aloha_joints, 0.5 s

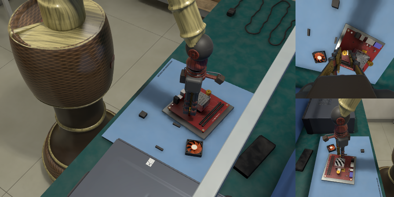R joints 22 24 40 88 0 28 163, 543 -203 86, 0 0 -100, 8 100 0, 25. Torso joints 264. Camera 521 -964 997, -11 64 -76, 99 17 0
[0.378, 0.427, 0.690, 1.528, -0.001, 0.488, 2.847, 0.19, 0.264]

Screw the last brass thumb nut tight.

[0.381, 0.421, 0.689, 1.533, -0.001, 0.486, 1.858, 0.19, 0.264]
